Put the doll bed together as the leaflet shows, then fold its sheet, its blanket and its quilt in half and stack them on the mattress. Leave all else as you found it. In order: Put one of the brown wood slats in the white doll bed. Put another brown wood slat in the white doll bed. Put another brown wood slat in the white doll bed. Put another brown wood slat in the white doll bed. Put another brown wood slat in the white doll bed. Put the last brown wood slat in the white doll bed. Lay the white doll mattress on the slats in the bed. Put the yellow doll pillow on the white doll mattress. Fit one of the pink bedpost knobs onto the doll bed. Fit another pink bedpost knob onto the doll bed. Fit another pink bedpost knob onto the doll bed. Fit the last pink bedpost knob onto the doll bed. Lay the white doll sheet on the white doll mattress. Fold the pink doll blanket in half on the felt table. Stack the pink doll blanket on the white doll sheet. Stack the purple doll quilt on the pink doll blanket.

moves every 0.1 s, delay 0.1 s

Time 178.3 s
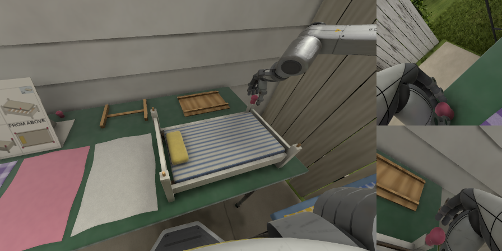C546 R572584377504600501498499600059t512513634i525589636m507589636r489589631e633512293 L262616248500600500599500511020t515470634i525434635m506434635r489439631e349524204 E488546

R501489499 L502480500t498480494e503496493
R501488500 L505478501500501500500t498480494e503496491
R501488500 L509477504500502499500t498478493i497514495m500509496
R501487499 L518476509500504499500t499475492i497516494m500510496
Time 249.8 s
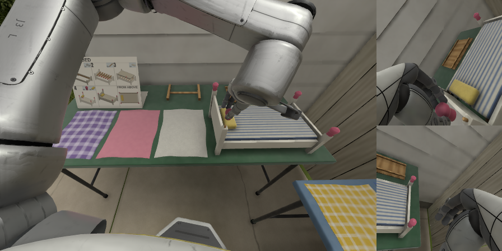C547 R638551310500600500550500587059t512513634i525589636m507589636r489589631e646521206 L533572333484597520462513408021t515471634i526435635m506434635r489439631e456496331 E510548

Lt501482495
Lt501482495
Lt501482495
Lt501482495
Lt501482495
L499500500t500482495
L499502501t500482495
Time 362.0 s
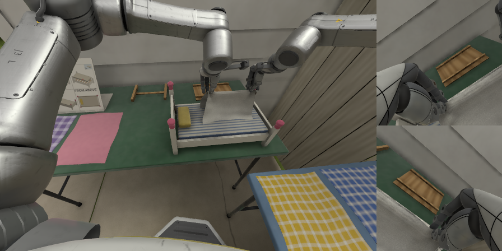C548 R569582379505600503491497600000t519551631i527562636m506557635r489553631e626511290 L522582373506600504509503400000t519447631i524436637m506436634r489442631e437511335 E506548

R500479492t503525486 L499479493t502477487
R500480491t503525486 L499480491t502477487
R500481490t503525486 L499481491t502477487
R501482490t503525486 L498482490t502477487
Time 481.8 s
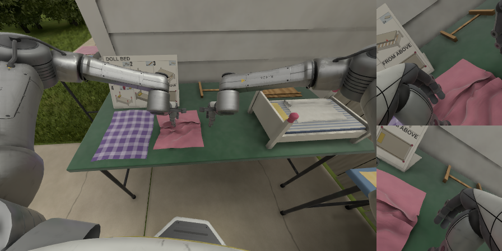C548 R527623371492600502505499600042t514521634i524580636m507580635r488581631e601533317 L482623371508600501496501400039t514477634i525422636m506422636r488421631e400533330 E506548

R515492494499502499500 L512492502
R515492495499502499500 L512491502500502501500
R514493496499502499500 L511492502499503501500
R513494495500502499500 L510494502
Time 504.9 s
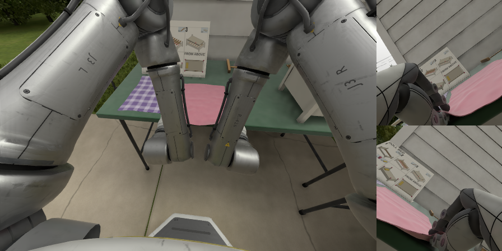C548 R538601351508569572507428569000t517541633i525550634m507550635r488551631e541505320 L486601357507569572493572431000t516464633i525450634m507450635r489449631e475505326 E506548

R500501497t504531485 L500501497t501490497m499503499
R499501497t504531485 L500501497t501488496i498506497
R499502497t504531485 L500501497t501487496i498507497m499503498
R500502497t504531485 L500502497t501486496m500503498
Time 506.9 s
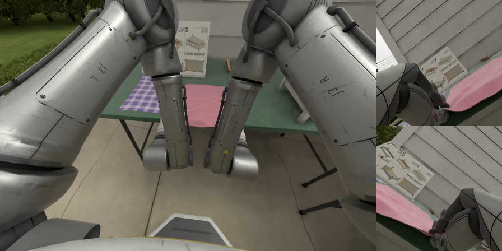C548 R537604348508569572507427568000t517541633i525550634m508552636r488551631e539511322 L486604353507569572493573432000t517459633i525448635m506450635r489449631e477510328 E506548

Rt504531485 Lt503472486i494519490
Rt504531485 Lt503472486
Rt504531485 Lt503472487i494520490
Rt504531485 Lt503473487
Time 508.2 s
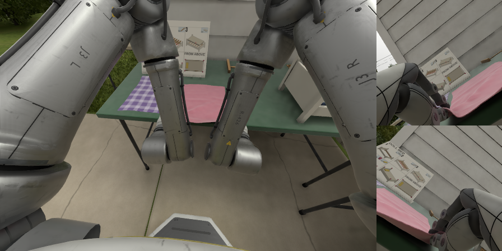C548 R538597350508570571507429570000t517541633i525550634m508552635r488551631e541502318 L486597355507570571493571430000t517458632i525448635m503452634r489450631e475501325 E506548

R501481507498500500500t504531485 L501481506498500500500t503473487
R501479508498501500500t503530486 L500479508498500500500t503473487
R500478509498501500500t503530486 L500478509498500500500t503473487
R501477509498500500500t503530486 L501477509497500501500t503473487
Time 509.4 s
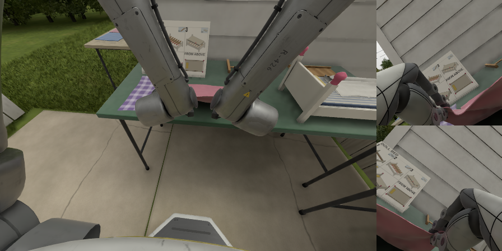C548 R539575360507576565508435576000t517542633i525551635m508552636r488551631e555472298 L487575366507576564492565424000t517458632i525448635m503452634r489450631e458472308 E506548

Rt503530485 Lt503473487
Rt503530485 Lt503473487
Rt503530485 Lt503473487
Rt503530485 Lt503473487
R500498500499500500500t503530485 L500498500t503473487
R500495502t503530485e512497498 L500495502499500500500t503473487e492498500
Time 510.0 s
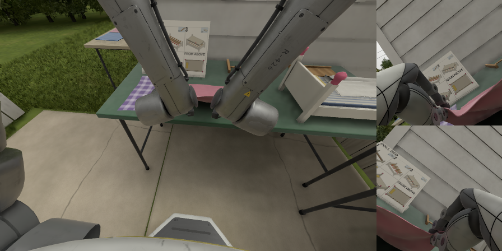C548 R539574360507576564508435576000t517542633i525551635m508552636r488551631e555472298 L487574366507576564492565424000t517458632i525448635m503452634r489450631e458471307 E506548

R501491503499500501500t503530485e521497496 L500491503t503473487e482496500
R501488504498500501500t503530485e527496494 L501488504498500500500t503473487e474496500
R501484506497500501500t503530485e531495490 L501485506497500500500t503473487e468495499
R502480508497500501500t503530485e534494487 L501480508497500500500t503473487e465494496
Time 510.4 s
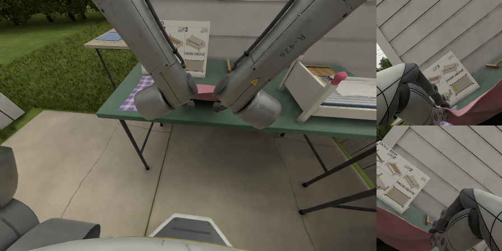C548 R539572362507577563509437577000t517542633i525551635m508552636r488551631e563470295 L487572367506577563492563423000t517458632i525448635m503452634r489450631e451470307 E506548

R502478510497499501500t503530485e534495485 L500478509497501500500t503473487e464494493
R503476511496499500500t503530485e533496484 L501476511496501500500t503473487e465495492
R503474511496500501500t503530485e533498484 L501474512496500500500t503473487e465497493
R503473511496500501500t503530485e535502486 L502472512496500499500t503473487e470498492
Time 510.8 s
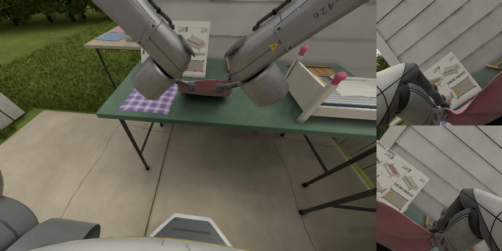C548 R540561367506581558509442581000t517542633i525551635m508552636r488551631e577467289 L488561372506581558492559419000t517457632i525448635m503452634r489450631e436467304 E506548

R503473512496499501500t503530485e530502487 L502473511496501499500t503473487e471500493
R503472512497499501500t503530485e520499487 L502472511496501500500t503473487e477500493
R503472511497500501500t503530485e520502490 L501473512497500500500t503473487
R504472511497500501500t503530485e518503491 L503472511497500500500t503473487e488499495
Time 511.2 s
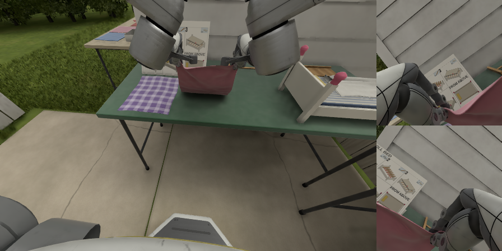C548 R541550372505584554509446584000t517542633i526552635m508552636r488551631e589467282 L489550378507584553492554416000t517457632i525448635m503452634r489450631e424466300 E506548

R506473511498499501500t503530485e511499490 L505472510t503473487e485503499
R505473510499499501500t503530485e507498491 L505473510498501499500t503473487e491501498
R505472509499500500500t503530485e513504495 L504473509t503473487
R506473507499500500500t503530485e515506497 L506472507t503473487
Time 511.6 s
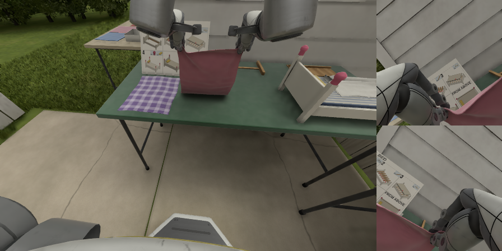C548 R543538377504586551509449586000t517542633i526552635m508552636r488551631e595466277 L491538382507586550491551414000t517457632i525448635m503452634r489450631e419465297 E506548

R508474507t503530485e510503495 L507473507500500500500t503473487
R508473508t503530485e506500494 L507474507t503473487
R508474507501499500500t503530485e506500494 L508475505500499500500t503473487
R509476506501498500500t503530485e508501494 L509475503501498500500t503473487
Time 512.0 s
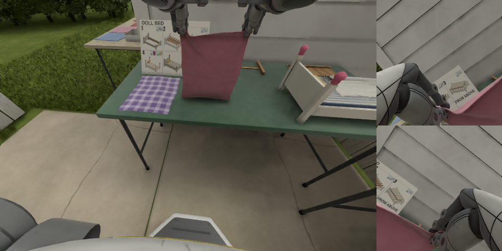C548 R547527381504586550509450586000t517542633i526552635m508552636r488551631e599467274 L494527386507586550492550414000t517457632i525448635m503452634r489450631e420463294 E506548

R512477505501497500500t503530485e510503494 L511476500501498500500t503473487
R513478504501497501500t503530485 L513478498501497500500t503473487
R514479503501496501500t503530485 L514480496501496500500t503473487
R515480502501496500500t503530485 L514481495501496500500t503473487
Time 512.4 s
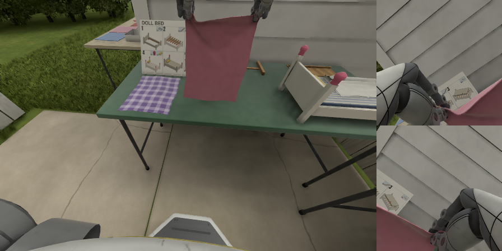C548 R551518383502586551506449586000t517542633i526552635m508552636r488551631e604468271 L498518386505586551494551414000t517457632i525448635m503452634r489450631e425461293 E506548

R515481502501495500500t503530485 L515481494501495500500t503473487
R515482502501495500500t503530485 L515481493501495499500t503473487
R516483501501495500500t503530485 L515483492501495500500t503473487
R515483501501495500500t503530485 L514484492501495500500t503473487
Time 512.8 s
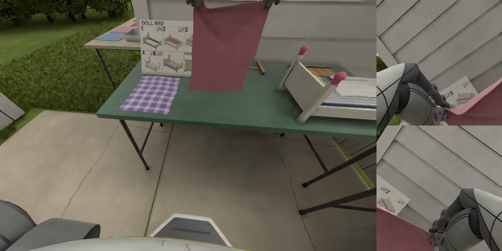C548 R558509385498585552499448585000t517542633i526552635m508552636r488551631e611471267 L506509384501585552501552415000t517457632i525447635m503452634r489450631e432458291 E506548

R514484502501495500500t503530485 L514484493501495500500t503473487
R511486501501496500500t503530485 L512486494501496500500t503473487
R509488501501497500500t503530485 L509488495501497500500t503473487
R507490500501497500500t503530485 L507490495501497500500t503473487
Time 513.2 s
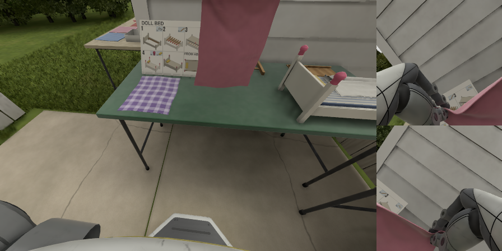C548 R564503386495585553494447584000t517542633i526552635m508552636r488551631e617476266 L512503382497585553507553416000t517457632i525447635m503452634r489450631e440457289 E506548

R505492500t503530485 L504492496t503473487
R503494500500499501500t503530485 L503494497500499500500t503473487
R500497499500499500500t503530485 L501496498t503473487
R500499499t503530485 Lt503473487
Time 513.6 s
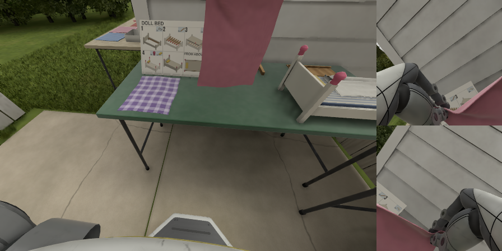C548 R567500386493585553492447584000t517542633i526552635m508552636r488551631e619478265 L514500381496584553509554416000t517457632i525447635m503452634r489450631e443456288 E506548

R499499499t503530485 Lt503473487
Rt503530485 Lt503473487
Rt503530485 Lt503473487
Rt503530485 Lt503473487
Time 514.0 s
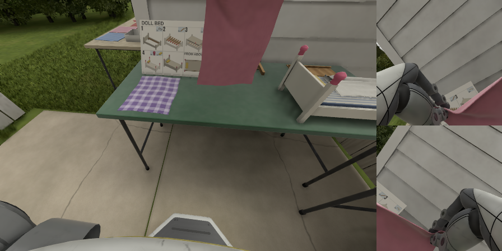C548 R567500386493584553491446584000t517542633i526552635m508552636r488551631e619478265 L514500380496585553509553416000t517457632i525447635m503452634r489450631e444456288 E506548

Rt503530485 Lt503473487
R497499498t503530485 L498499499t503473487
Rt503530485 L497499499t503473487
Rt503530485 Lt503473487
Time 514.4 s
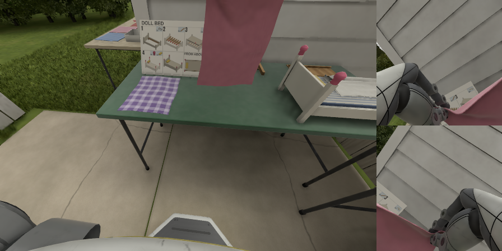C548 R567500386493584553491446584000t517542633i526552635m508552636r488551631e619478265 L514500381496585553509553416000t517457632i525447635m503452634r489450631e444456288 E506548

Rt503530485 Lt503473487
Rt503530485 Lt503473487
Rt503530485 Lt503473487
R499498499t503530485e498498501 Lt503473487
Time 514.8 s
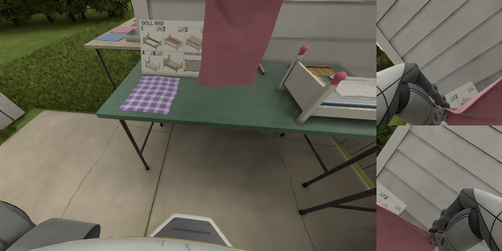C548 R567500386493584553491446584000t517542633i526552635m508552636r488551631e619478265 L514500381496585553509553416000t517457632i525447635m503452634r489450631e443456288 E506548

R499493499t503530485e498494501 L499494499t503473487e503495500
R498486499t503530485e499487502 L499486499t503473487e503487500
R498479498t503530485e499481503 L498478498t503473487e502481501
R498473498t503530485e499479503 L498474498t503473487e501480502
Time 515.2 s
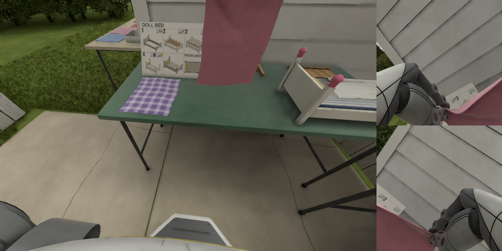C548 R567500386493584553491446584000t517542633i526552635m508552636r488551631e619479265 L514500380496585553509553416000t517457632i525447635m503452634r489450631e444457287 E506548

R499473498t503530485e499480503 L498474499t503473487e501481503
R499477499t503530485e499481503 L499477500t503473487e501481503
R499479500t503530485e499481503 L499479500t503473487e502481503
R499479499t503530485e499480503 L499480499t503473487e502481502
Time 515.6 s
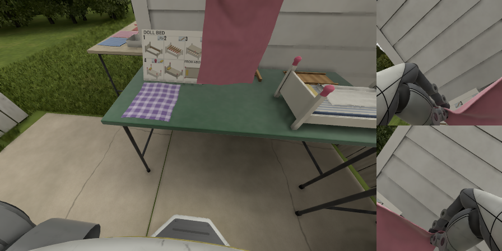C548 R567498386493585553491447584000t517542633i526552635m508552636r488551631e619479265 L514498381496585553509553416000t517457632i525447635m503452634r489450631e444457287 E506548

R498481498t503530485e500480502 L498482498t503473487e501481503
R498488498t503530485e500483502 L498488498t503473487e502484503
Rt503530485 Lt503473487
Rt503530485 Lt503473487
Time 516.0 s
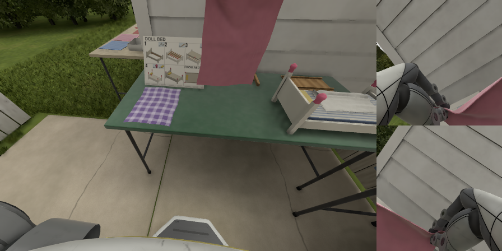C548 R567500386493584553491446584000t517542633i526552635m508552636r488551631e619478265 L514500381496585553509553416000t517457632i525447635m503452634r489450631e444456287 E506548

Rt503530485 Lt503473487
Rt503530485 Lt503473487
Rt503530485 Lt503473487
Rt503530485 Lt503473487
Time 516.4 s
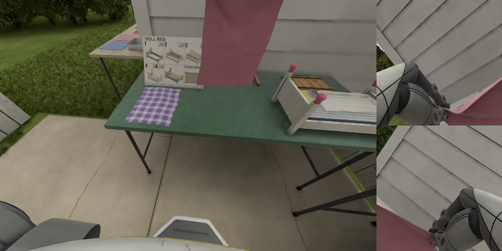C548 R567500386493584553491446584000t517542633i526552635m508552636r488551631e619477265 L514500381496585553509553416000t517457632i525447635m503452634r489450631e444456287 E506548

Rt503530485 Lt503473487
Rt503530485 Lt503473487
Rt503530485 Lt503473487
Rt503530485 Lt503473487
Rt503530485 Lt503473487
Rt503530485 Lt503473487
Rt503530485 Lt503473487
Rt503530485 Lt503473487
Rt503530485 Lt503473487
Rt503530485 Lt503473487
Rt503530485 Lt503473487
Rt503530485 Lt503473487
Rt503530485 Lt503473487
Rt503530485 Lt503473487
Rt503530485 Lt503473487
Rt503530485 Lt503473487
Rt503530485 Lt503473487
Rt503530485 Lt503473487
Rt503530485 Lt503473487
Rt503530485 Lt503473487
Rt503530485 Lt503473487
Rt503530485 Lt503473487
Rt503530485 Lt503473487
Rt503530485 Lt503473487 B501495499
Rt503530485 Lt503473487 B503487497
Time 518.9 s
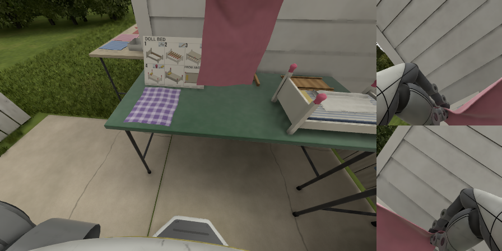C548 R567500386493584553491446584000t517542633i526552635m508552636r488551631e619477265 L514500381496585553509553416000t517457632i525447635m503452634r489450631e444456287 E506548

R502499499t503530485 Lt503473487 B506478495
Rt503530485 Lt503473487 B508470492
Rt503530485 Lt503473487 B509463490
Rt503530485 Lt503473487 B511456489
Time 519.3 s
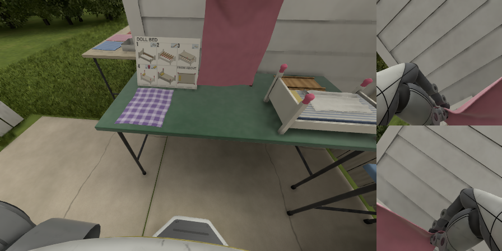C548 R567500386493585553491447584000t517542633i526552635m508552636r488551631e617477265 L514500381496585553509553416000t517457632i525447635m503452634r489450631e442456287 E506548

Rt503530485 Lt503473487 B513450487
Rt503530485 Lt503473487 B514444485
Rt503530485 Lt503473487 B515440485
Rt503530485 Lt503473487 B515437484
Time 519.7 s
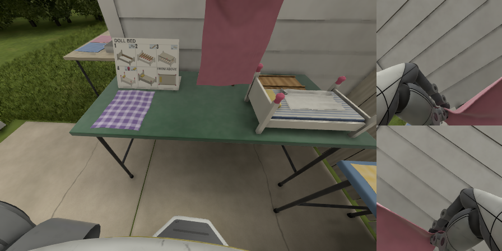C548 R567500386493584553491446584000t517542633i526552635m508552636r488551631e620477265 L514500381496585553509553416000t517457632i525447635m503452634r489450631e445456287 E506548

Rt503530485 Lt503473487 B516435483
Rt503530485 Lt503473487 B516434483
Rt503530485 Lt503473487 B516434483
Rt503530485 Lt503473487 B516436483
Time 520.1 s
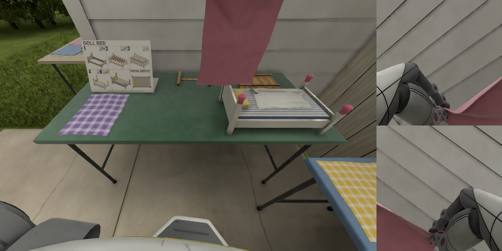C548 R567500386493584553491446584000t517542633i526552635m508552636r488551631e619477265 L514500380496585553509553416000t517457632i525447635m503452634r489450631e444456287 E506548

Rt503530485 Lt503473487 B516438484
Rt503530485 Lt503473487 B515442485
Rt503530485 Lt503473487 B513446486
Rt503530485 Lt503473487 B512452488
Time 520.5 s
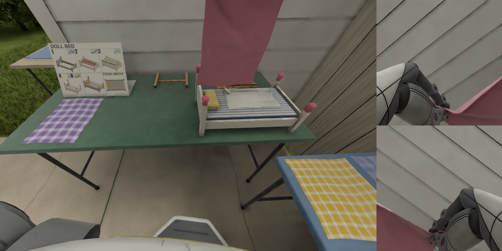C548 R566500386493584553491446584000t517542633i526552635m508552636r488551631e615477265 L514500380496585553509553416000t517457632i525448635m503452634r489450631e440456286 E506548

Rt503530485 Lt503473487 B510458490
Rt503530485 Lt503473487 B509466491
Rt503530485 Lt503473487 B507474493
Rt503530485 Lt503473487 B505482495
